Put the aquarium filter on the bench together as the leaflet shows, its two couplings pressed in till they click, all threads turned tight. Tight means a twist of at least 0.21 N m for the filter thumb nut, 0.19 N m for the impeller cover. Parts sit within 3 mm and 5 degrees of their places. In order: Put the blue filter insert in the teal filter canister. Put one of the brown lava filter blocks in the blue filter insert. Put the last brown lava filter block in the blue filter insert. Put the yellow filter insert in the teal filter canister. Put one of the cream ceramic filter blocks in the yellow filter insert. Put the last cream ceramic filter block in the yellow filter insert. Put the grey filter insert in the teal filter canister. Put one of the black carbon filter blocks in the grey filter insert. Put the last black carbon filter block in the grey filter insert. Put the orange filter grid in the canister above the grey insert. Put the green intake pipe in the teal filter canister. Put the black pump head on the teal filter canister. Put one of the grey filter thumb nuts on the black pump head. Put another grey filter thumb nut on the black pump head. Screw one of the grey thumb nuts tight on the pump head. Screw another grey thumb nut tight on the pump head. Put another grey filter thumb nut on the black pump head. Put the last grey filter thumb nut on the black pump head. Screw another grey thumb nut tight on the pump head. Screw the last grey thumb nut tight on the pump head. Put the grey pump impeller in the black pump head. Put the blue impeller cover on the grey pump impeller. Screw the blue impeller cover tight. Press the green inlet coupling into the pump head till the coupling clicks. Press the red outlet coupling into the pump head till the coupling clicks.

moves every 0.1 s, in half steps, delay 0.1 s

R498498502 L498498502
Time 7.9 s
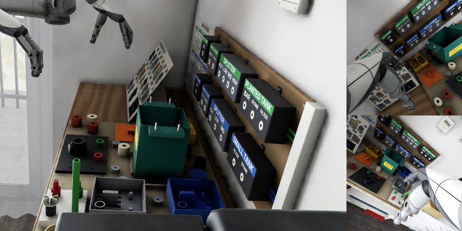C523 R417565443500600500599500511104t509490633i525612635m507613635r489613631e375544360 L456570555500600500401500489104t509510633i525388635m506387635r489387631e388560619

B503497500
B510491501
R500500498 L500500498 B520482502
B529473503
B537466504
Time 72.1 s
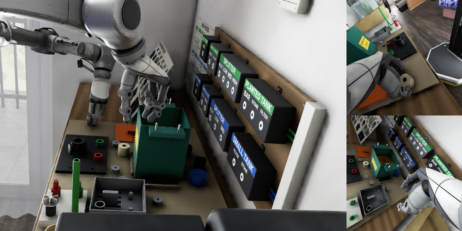C523 R495573418494600494573509568042t514522634i526579635m507580635r489543571e418509342 L445640548487599508478489597049t513481634i526417635m507416636r489456571e376593617

Lm500505500
Lt501495500i500505500m500505500
Lt501495500i500504500m500505500
Li500504500m500506500
Lt500500499i500505500m500500499
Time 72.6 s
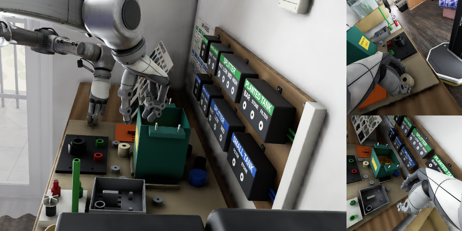C523 R495573418494600494573509568042t514522634i526579635m507580635r489543571e418509342 L445640548488599508478489597033t515473635i526424635m507423636r489456571e376593617

Lt500496499i499501500m500502499
Lt501488497i499502499m500505498r500500498
Lt502483496i499504499m500507498r500500497
L498480500t501487497r500500497
L498448500t501489498r500500497
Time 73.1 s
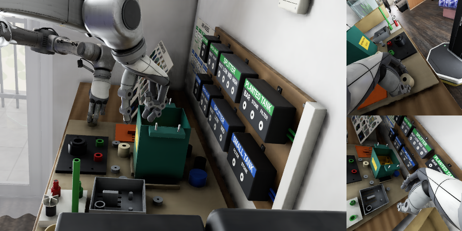C523 R495573418494600494573509568042t514522634i526579635m507580635r489543571e418509342 L445640548487599508478489597031t515471634i526425635m507424635r489456570e376593617

L500420496500498500500t501489498r500500497
L504404492t501488497r500500497
L517400483500492500500t501486497i499506499m499508498r500500497
L535402467500484500500t501485496i499507498r500499497
L554414448498478500500t501484496m500509497r500499497
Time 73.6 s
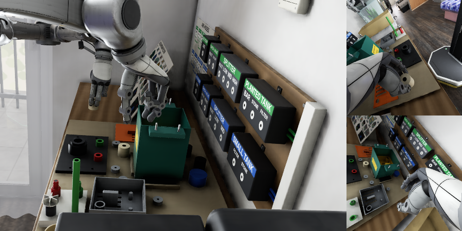C523 R495573418494600494573509568042t514522634i526579635m507580635r489543571e418509342 L447619546488599508474489596030t515471634i526425636m507424635r489456565e381583618

L570430432498472500500t501484496m500509497r500499497
L580442424500468500500t501484496r500499498
L585446419500466500500t501484496
L585448417498466498500t501484496r499498499
L585450417498464498500t501484496
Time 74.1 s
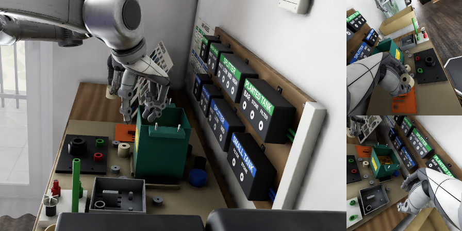C523 R495573418494600494573509568042t514522634i526579635m507580635r489543571e418509342 L464602530485599504453489588030t515471634i526425635m507424635r489455561e407579608

L585450417500464498500t500484496
L585450417500464496500t500484496
L583456419500464496500t500484496
L583468421500466496500t500484496
L568498434500472496500t500484496
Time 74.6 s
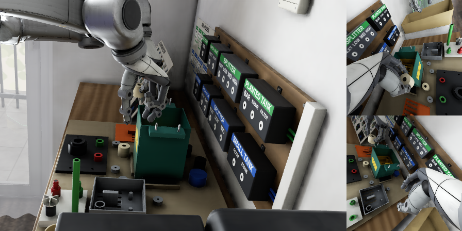C523 R495573418494600494573509568042t514522634i526579635m507580635r489543571e418509342 L491587505484599499425489565030t515471634i526425635m507424635r488453560e432572587

L541540459500482496500t500484496
L519552483498490496500t500484496
L504530498t500485496
L498508502t500485496
Lt500484496
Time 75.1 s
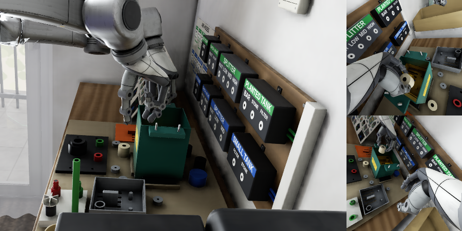C523 R495573418494600494573509568042t514522634i526579635m507580635r489543571e418509342 L502593495485599496415490552030t515471634i526425635m507424635r488453560e439574577

Lt500484496
Lt500485496
Lt500485496
L498500504t499485496
Lt499485496
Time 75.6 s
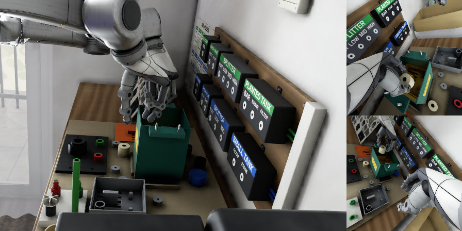C523 R495573418494600494573508568042t514522634i526579635m507580635r489543571e418509342 L502593495486599496415490552030t515471634i526425635m507424635r488453560e439575577

L496498504t499485496
Lt499485496
Lt499485496
L498504500t499485496
L498530500t499485496
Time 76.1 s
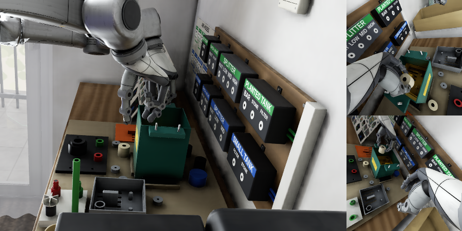C523 R495573418494600494573508568042t514522634i526579635m507580635r489543571e418509342 L502594495486599496415490552030t515471634i526425635m507424635r488453560e439575577

L498558502t499485496
L498572502t499485496
L498574502502500500500t499485496
L498568502t499485496
L498560502500500500500t499485496
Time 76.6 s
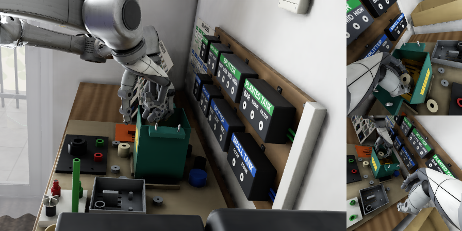C523 R495573418494600494573509568042t514522634i526579635m507580635r489543571e418509342 L502609495486599497415490552030t515471634i526425635m507424635r488453560e437584578

L498538502t499485496
L496518500t498485496
L496508500t498485496
L498504502t498485496
L498502502t498485496
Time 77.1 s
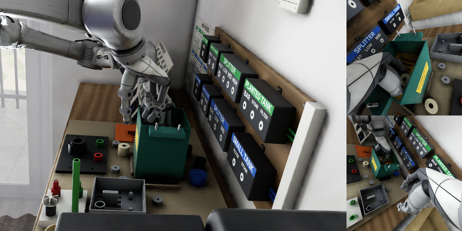C523 R495573418494600494573508568042t514522634i526579635m507580635r489543571e418509342 L502618495486599497416489552030t515471634i526425635m507424635r488453560e435590578

Lt498485496
Lt498485496
Lt498485496
Lt498485496
Lt498485496
L498496500t498485496
Lt498485496
Lt498485496
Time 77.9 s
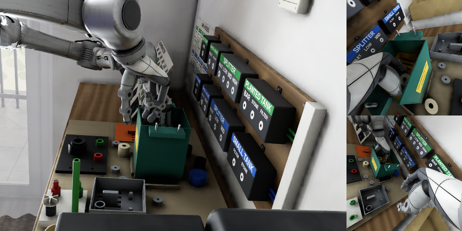C523 R495573418494600494573508568042t514522634i526579635m507580635r489543571e418509342 L502619495486599497416489552030t515471634i526425635m507424635r488453560e435590578

Lt497485496
Lt497485496
Lt497485496
L496504502t497485496
L496518504t497485496
L498520504t497485496
L498510504t497485496
Lt497485496
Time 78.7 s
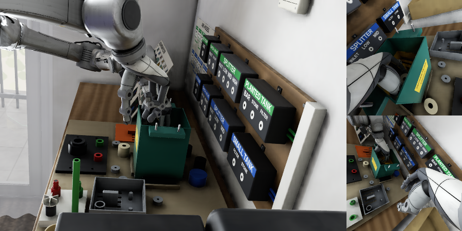C523 R495573418494600494573508568042t514522634i526579635m507580635r489543571e418509342 L502622495486599497416489552030t515471634i526425635m507424635r488453560e434592578

Lt497485496
Lt497485496
Rt499496500i500505500m500504500 Lt498492498i500504499m500504499
Rt499494500i500506500m500506500 Lt500501500i500501500m500501500
Ri500505500 Li500499500m500499500
hold
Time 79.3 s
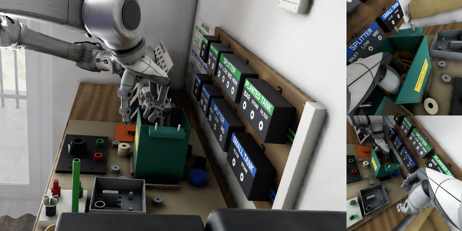C523 R495573418494600494573508568049t513518634i526583635m507584635r489543571e418509342 L502622496486599497415489552031t515472634i526425635m507424636r488453560e434592578

Lt500500499i500499500m500499500
Lt500501500i500499500m500499500
Lt499504500i500495500m500496500
Lt499505500
Lt499505500i500498500m500498500
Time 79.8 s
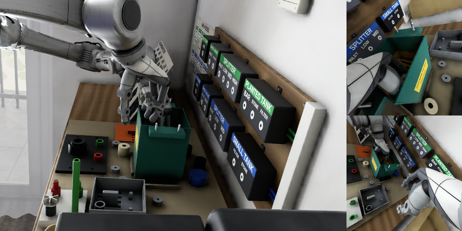C523 R495573418494600494573508568054t513516634i526585635m507586635r489543571e418509342 L502622495486599497415489552036t515474634i526422635m507421636r488453560e434592578

Li500502500m500501500
hold
hold
L498480502
L498448502
R493502520498494498500 L498422502
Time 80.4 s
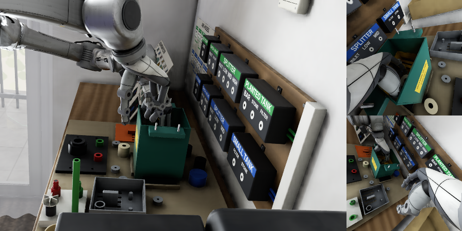C523 R495573418494600494573509568054t513516634i526585635m507586635r489543571e418509342 L502620495486599497415489552040t514477634i526422635m507420636r488453560e434591578

R488510552494486496500 L496408502
R483520586492480494500e546474552 L494406510r500502505
R478528611490474490500e556470568 L489406526i500499500r500501505
R476530623490470488500e564474578 L476418553502498500500r501501506
R474532627490468486500e565480586 L459438585504496498500r501501505
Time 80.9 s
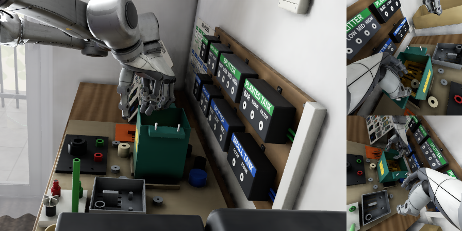C523 R492579438501599487561510579054t513516634i526585635m507586635r489543571e426504351 L500595499486599497415490552042t514478634i526421635m507420636r489454565e437578579

R472530627492468486500e565486590 L451452604504496496500r500501505
R472532625492468486500e563496594 L448456610504496496500r500502504
R474532623495468484500e561504598 L449458608504496498500
R476532621495468484500e559512598 L451458607506496498500
R476532621497468484500e557520600 L451458607506496498500
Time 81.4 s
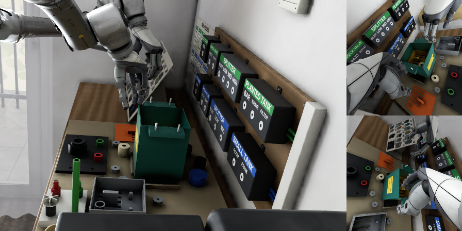C523 R486588472520596481536511593054t513516634i526585635m507586635r489543571e442500377 L487582527490600500413491548042t514479634i526421635m507420636r489457571e421569599

R474534621499468484500e553526602 L451458605506496498500
R477544605498472486500 L457464589
R484562580500478488500 L468474567504498500500
R491580546502486492500 L481484539
R498590514 L494492512
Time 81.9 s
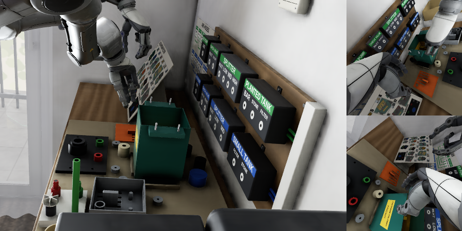C523 R481601500535592484513512598054t513516634i526585635m507586635r489543571e455509402 L476573552493600504411492545042t514479634i526421635m507420636r489457571e401561613

R500594498502498500500
R500596496
R498588498e530586505
R498572498e520568507
R496546498
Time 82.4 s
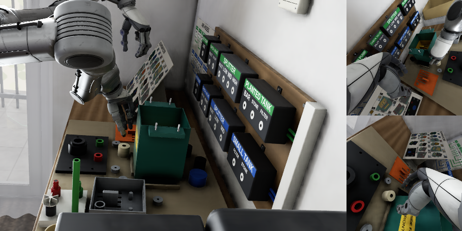C523 R481626501536592485512511599054t513516634i526585635m507586635r489543571e466532405 L476573552492600504411491545042t514479634i526421635m507420636r489457571e399561613

R498518498
hold
R498498498
hold
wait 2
R500498496 L498498494
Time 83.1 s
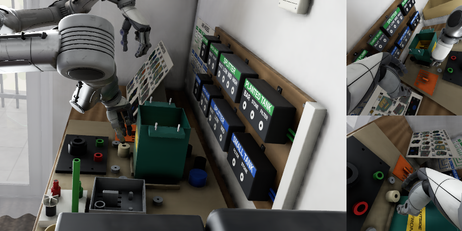C523 R481631501536592486512511599054t513516634i526585635m507586635r489543571e468538406 L476573552492600504411491545042t514479634i526421635m507420636r489457571e399561613

hold
hold
hold
R498518498t500502500i500498500m499498500
R498538498t500504500i500499500m499499500
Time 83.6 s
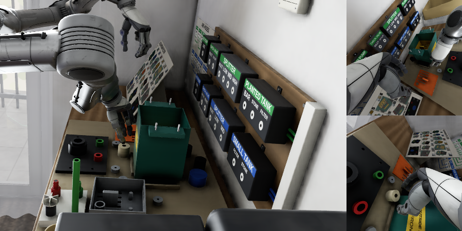C523 R481631500536592486512511599054t513516634i526585635m507586635r489543571e468538405 L476573552492600504411491545042t514479634i526421635m507420636r489457571e399561613

R498544498t501509500i500496500m500496500r500500498
R498538498502500498500t500501500i500499500m500499500r501500500
R498522498t500498500r500500501
hold
R496498498500500500500
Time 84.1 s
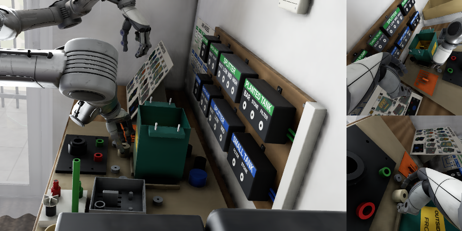C523 R482640500536592486512510599048t513519634i526583635m507583635r489543571e470548405 L476573552492600504411491545042t514479634i526421635m507420636r489457571e399561613

hold
Rt500501500i500498500m500499500
Rt501504500i500495500m500495500
hold
Rt501504500i500495500m500495500
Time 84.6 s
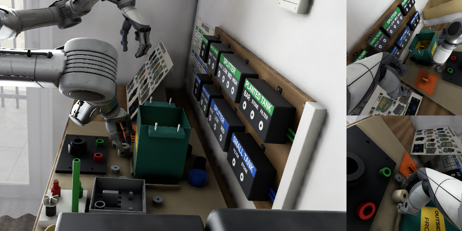C523 R481640500536592486512510599043t514521634i526580635m507580635r489543571e470548405 L476573552492600504411491545042t514479634i526421635m507420636r489457571e399561613

Rt500503500i500495500m500495500
Rt500503500i500495500m500495500
Rt500503500i500495500m500495500
Rt500503500i500495500m500495500
Rt500499500i500499500m501500500
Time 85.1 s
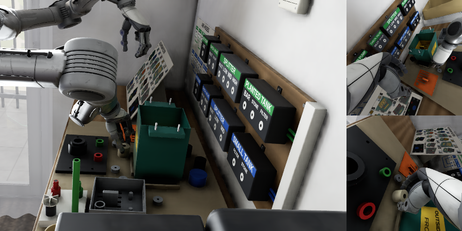C523 R481640500536592486512510599033t514524634i526573636m507573635r489543571e470548405 L476573552492600504411491545042t514479634i526421635m507420636r489457571e399561613

Rt500506499i499498499m500498499r500500499
Rt501513498i499496499m500496498r500500497
Rt501517496i499493498m499494497
R498494498t501515497m500494498r500500497
R498466498t501515497i499491498m500492498r500500497
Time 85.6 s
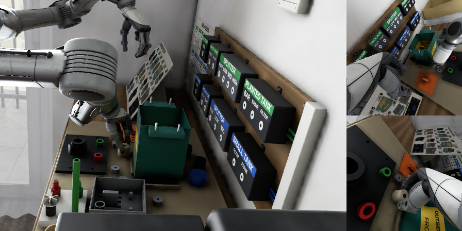C523 R481640500536592486512510599030t515526634i526573635m506573635r489543569e470548405 L476573552492600504411491545042t514479634i526421635m507420636r489457571e399561613

R498432498t501514497r500500497e488432504
R498410498t501515497r500501497e482412501
R498402498t501515497r500501497
R498400498t501515497r500501497
R498400498t501515497r500501497
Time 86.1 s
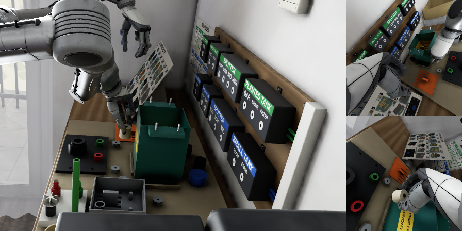C523 R481620500537592486512510599030t515526634i526572635m507572635r489544564e466531404 L476573552492600504411491545042t514479634i526421635m507420636r489457571e399561613

R498400498t501515497e458408503
R498402498500504500500t501515496r500501498e454410505
R504408492500516500500t501515496r500501499
R512422488498532500500t501515496r500501499
R523450481498548500500t501515497
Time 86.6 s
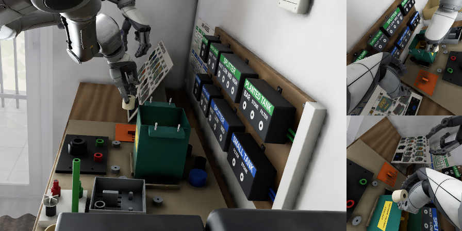C523 R482594499535592483520510597030t515526634i526572635m507572635r489546560e455508403 L476573552492600504411491545042t514479634i526421635m507420636r489457571e399561613

R529478477500560500500t501515497
R531492475500566500500t501515497e493486540
R531496475498568498500t501515497e492484550
R529496475498568498500t501515497e494490552
R529496475500568498500t501515497e494494552
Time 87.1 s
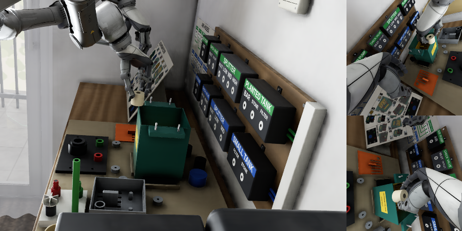C523 R490589493519592467571510570030t515526634i526572635m507572635r489546560e450500410 L476573552492600504411491545042t514479634i526421635m507420636r489457571e399561613

R531496473500568498500t501515496e496498552
R533496473498568498500t501515496e498504552
R533496471498566500500t501515496e500510552
R531498471498566500500t501515497
R531498471498568498500t501515497
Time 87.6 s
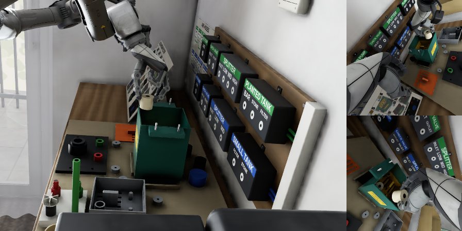C523 R498588486495593462598511514030t515526634i526572635m507572635r489546560e448499422 L476573552492600504411491545042t514479634i526421635m507420636r489457571e399561613

R531502471498566498500t501515497
R527522475498556498500t501515497
R521540479498544498500t501515497e519538539
R510530486498524500500t501515497
Rt501515496
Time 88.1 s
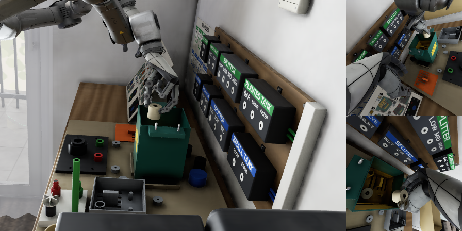C523 R504594480477592469592511463030t515526634i526572635m507572635r489546560e451505432 L476573552492600504411491545042t514479634i526421635m507420636r489457571e399561613

Rt500513497i499493498m500494498
R496498496500500498500t500510498i499494499m500495498
Rt500510498
Rt500510498
R500504498t500510498
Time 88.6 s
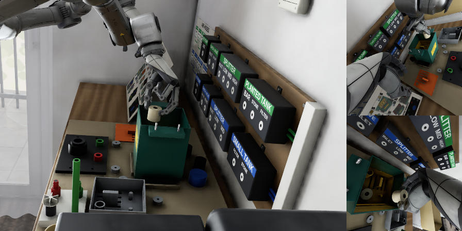C523 R504594480477592469592510463031t514526634i526572636m507573635r489546560e452506433 L476573552492600504411491545042t514479634i526421635m507420636r489457571e399561613

R500528498t500510498
R500556498t500510498
R500574498t500511498
R500576498t500511498e519546521
R500568500t500511498
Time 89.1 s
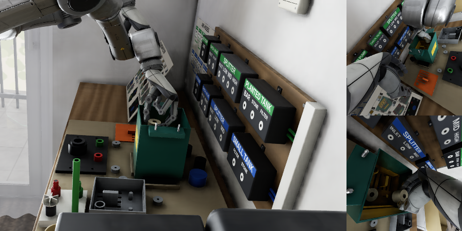C523 R505607480477592469592510462031t514526634i526572636m507572635r489546560e455512434 L476573552492600504411491545042t514479634i526421635m507420636r489457571e399561613

R500556498500500500500t500513497i499493498m499494498
R498536498t500515497i499492498m499493498
R498518496t501516497
R498506498t500515497
R498504498t500515496
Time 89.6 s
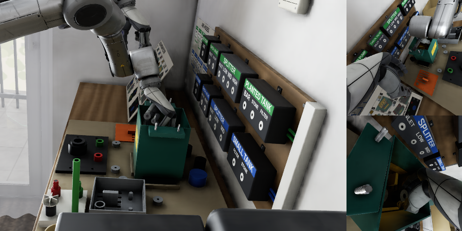C523 R505619480477592469592511463030t515526634i526572636m506572635r489546560e458520437 L476573552492600504411491545042t514479634i526421635m507420636r489457571e399561613

R498502498t500510497i499494498m500495498
Rt500510497
Rt500510498
Rt500511498m500496499
R498500496t500511498
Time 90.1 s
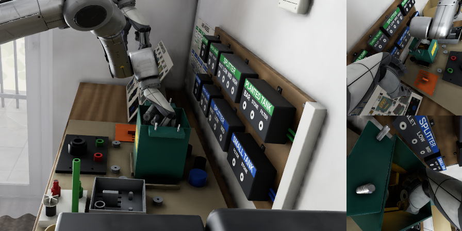C523 R505619480477592469592511463030t514525634i525572635m506572635r489546560e458520437 L476573552492600504411491545042t514479634i526421635m507420636r489457571e399561613

R498512496t500511498i500495499
R498522498t499511498
R498516498t499511498
R498504498t499511498
Rt499511498
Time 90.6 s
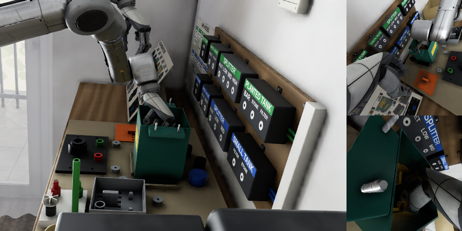C523 R505623480477592469592511463030t514525634i526572635m506572635r489546560e459523438 L476573552492600504411491545042t514479634i526421635m507420636r489457571e399561613

Rt499511498
Rt499508499i499496499m500496499
Rt500503500i500499500m500499500
Rt500500499i500501500m500501500
Rt500500499
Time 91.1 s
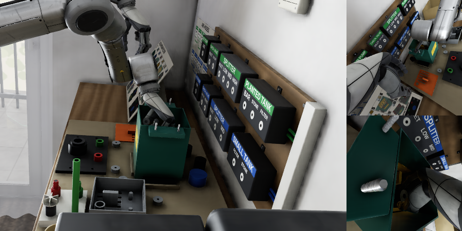C523 R505623480477592469592511463032t514525634i526573636m506573636r489546560e459523438 L476573552492600504411491545042t514479634i526421635m507420636r489457571e399561613

Rt500499500i500501500m500501500
Ri500501500m500501500
Rt500497500i500503500m500503500
Rt499497500i500504500m500504500
hold
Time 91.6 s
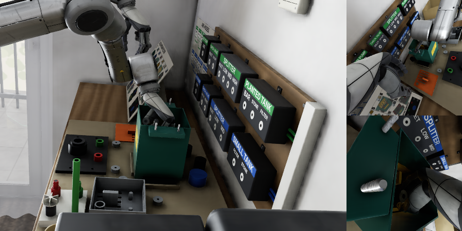C523 R505623480477592469592511463037t514522634i526576636m506575636r489546560e459523438 L476573552492600504411491545042t514479634i526421635m507420636r489457571e399561613

R498498498t500499500
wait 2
R498492498m500501500
R498462498
R498428498e484462495
R498398498t500501500i500502500m500502500r500499503e476446491
